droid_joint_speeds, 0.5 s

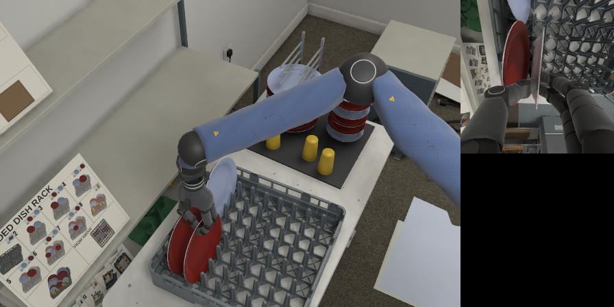R joints 109 6 -121 80 -63 29 -36, 833 91 984, -9 5 -99, -93 -37 6, 0, tips 0 -10 176, 15 10 178, -15 9 178. Torso joints 720. Base. Camera 168 545 2219, 50 -43 -75, -67 -74 -1

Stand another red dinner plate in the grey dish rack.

[0.05, 0.02, 0.03, 0.02, -0.04, 0.03, 0.01, 0.95, 0.000, -0.041, 0.013, 0.000, 0.044, 0.015, 0.000, 0.048, 0.017, 0.000, 0.000, 0.000, 0.000]
